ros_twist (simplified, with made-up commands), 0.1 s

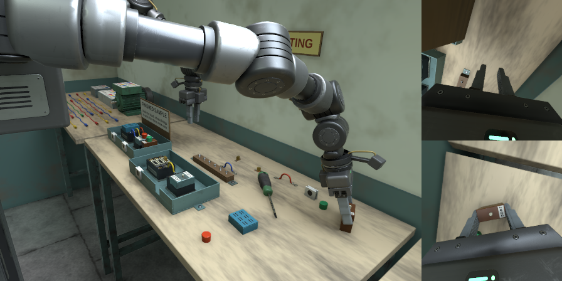R 705 -378 860, 19 -28 -94, -82 -57 1, 53. L 577 252 937, 0 1 -100, 93 36 0, 26. Camera 125 -730 1272, 44 82 -36, 88 -47 2

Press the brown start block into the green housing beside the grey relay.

right_twist: {linear: {x: 0.000, y: 0.000, z: 0.000}, angular: {x: 0.00, y: 0.00, z: 0.00}}
right_gripper: {position: 0.043}
left_twist: {linear: {x: 0.000, y: 0.000, z: 0.000}, angular: {x: 0.00, y: 0.00, z: 0.00}}
left_gripper: {position: 0.026}
